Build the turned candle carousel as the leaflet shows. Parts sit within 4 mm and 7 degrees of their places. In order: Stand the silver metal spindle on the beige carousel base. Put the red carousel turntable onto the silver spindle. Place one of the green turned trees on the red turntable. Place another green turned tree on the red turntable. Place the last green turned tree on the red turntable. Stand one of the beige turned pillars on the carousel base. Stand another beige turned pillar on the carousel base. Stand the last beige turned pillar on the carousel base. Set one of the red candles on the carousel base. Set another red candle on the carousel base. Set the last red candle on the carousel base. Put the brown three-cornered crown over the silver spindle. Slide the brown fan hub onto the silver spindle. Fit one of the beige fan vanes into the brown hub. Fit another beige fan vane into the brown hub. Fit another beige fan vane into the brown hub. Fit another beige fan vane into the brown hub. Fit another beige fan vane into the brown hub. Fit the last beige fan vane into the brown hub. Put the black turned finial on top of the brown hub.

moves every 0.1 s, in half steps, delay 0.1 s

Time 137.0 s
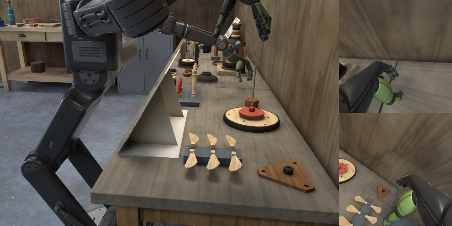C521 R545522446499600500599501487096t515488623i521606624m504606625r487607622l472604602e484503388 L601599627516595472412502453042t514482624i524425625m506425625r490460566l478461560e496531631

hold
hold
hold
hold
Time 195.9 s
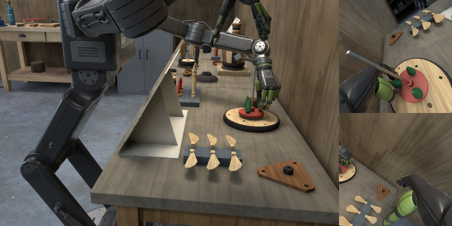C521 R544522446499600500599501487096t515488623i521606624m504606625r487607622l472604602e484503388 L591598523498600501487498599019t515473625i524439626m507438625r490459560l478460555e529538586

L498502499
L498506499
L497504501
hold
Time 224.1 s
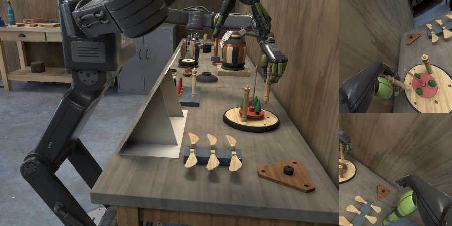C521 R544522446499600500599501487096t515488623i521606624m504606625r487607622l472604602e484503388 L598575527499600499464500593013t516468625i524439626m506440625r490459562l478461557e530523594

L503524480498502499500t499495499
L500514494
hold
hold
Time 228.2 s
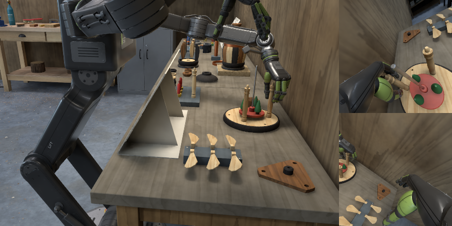C521 R544522446499600500599501487096t515488623i521606624m504606625r487607622l472604602e484504388 L599589522496600498466501594032t515477625i523430626m506430626r490459564l478461558e531532585

Ll501500501
L497496501
L497488501
L497476501
L497460501
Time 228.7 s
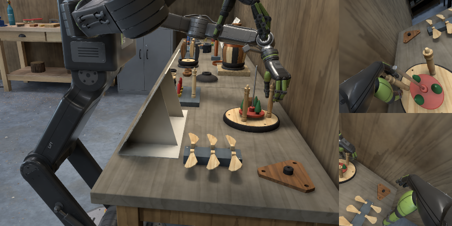C521 R544522446499600500599501487096t515488623i521606624m504606625r487607622l472604602e484504388 L599588522496600498466501594033t515477624i523429626m506429626r490459566l479461559e531531585

L497448501
L497440501e505466504
L497436501
L497444501
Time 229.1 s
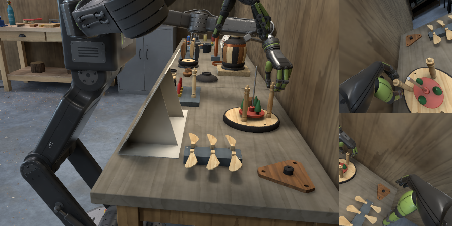C521 R544522446499600500599501487096t515488623i521606624m504606625r487607622l472604602e484503388 L599577522496600498466501594033t515477624i523429626m506429626r490459566l479461559e532526587

L497458501
L497476501
hold
hold
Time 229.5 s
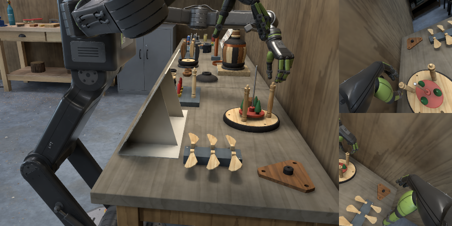C521 R544522446499600500599501487096t515488623i521606624m504606625r487607622l472604602e484503388 L599570522496600498465501594033t515477624i523429626m506429626r490459566l479461559e532522588

L495482509t500503500i500497499m500497499
L491468520500502500500
L484460545501504498500i500498500m500498500
L473464569501504498500
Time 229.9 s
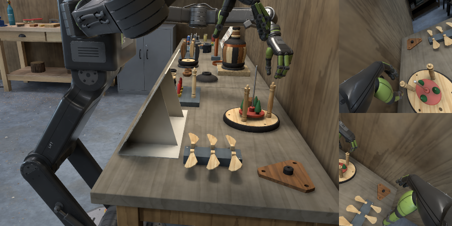C521 R544522445499600500599501487096t515488623i521606624m504606625r487607622l472604602e484503388 L598566525496600498466501594037t515479624i523427625m506427625r490459566l479461559e532520590

L467468588500504500500e468486572
L462474597500506500500e466488571
L460482596500508500500e459498568
L452488593500508500500e452498570
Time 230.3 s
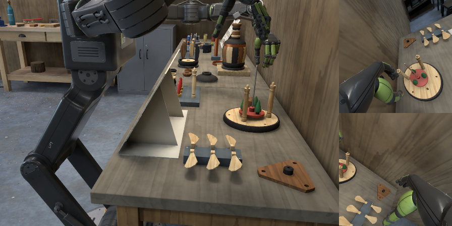C521 R544522446499600500599501487096t515488623i521606624m504606625r487607622l472604602e484503388 L591559544497600499470501595038t515480624i523427626m506427625r490459566l479461559e525518605

L445490589501506498500
L437492584503506499500
L428494577500508500500
L420500571500508500500
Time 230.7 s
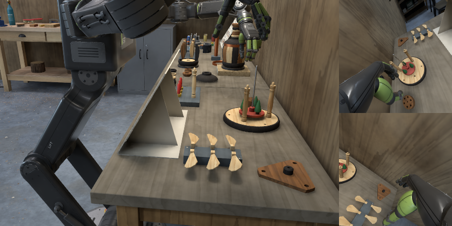C521 R544522446499600500599501487096t515488623i521606624m504606625r487607622l472604602e484504388 L579558563499600499475500597038t515480624i523427626m506427625r490459566l479461559e512517621

L413504560502508501500
L407506552502508501500
L405508541500508500500
L399514534500508500500
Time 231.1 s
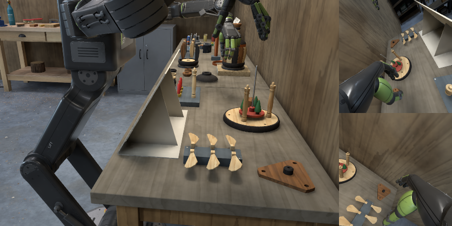C521 R544522446499600500599501487096t515488623i521606624m504606625r487607622l472604602e484504388 L560559576499600500481500598038t515480624i523427626m506427625r490459566l479461559e495517634

L399520528500506500500
L403522523500506500500
L416528517
L432532512500504500500
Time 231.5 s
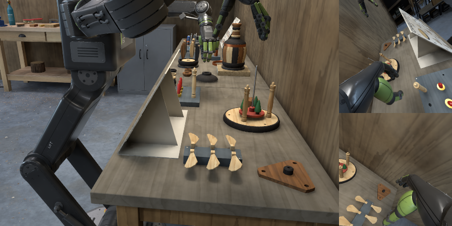C521 R544522446499600500599501487096t515488623i521606624m504606625r487607622l472604602e484504388 L539564582500600500485500599038t515480624i523427626m506427625r490459566l479461559e475514642

L457532508
L477528505500502500500
L489518500
hold
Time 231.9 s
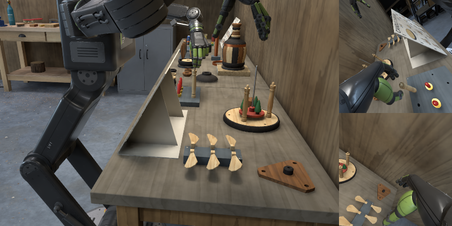C521 R544522446499600500599501487096t515488623i521606624m504606625r487607622l472604602e484504388 L531571584500600500487500599038t515480624i523427626m506427625r490459566l479461559e466511643

hold
hold
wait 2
L499498497
hold
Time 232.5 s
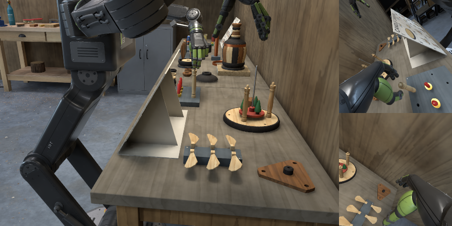C521 R544522446499600500599501487096t515488623i521606624m504606625r487607622l472604602e484504388 L531571584500600500487500599038t515480624i523427626m506427625r490459566l479461559e465511643

hold
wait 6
L498520499
L497542501
L497556501
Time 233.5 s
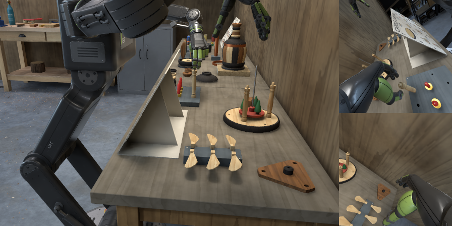C521 R544522446499600500599501487096t515488623i521606624m504606625r487607622l472604602e484504388 L531573583500600500487500599038t515480624i523427626m506427625r490459566l479461559e466511643

L497558501
L498550499
L498536499
L496524499
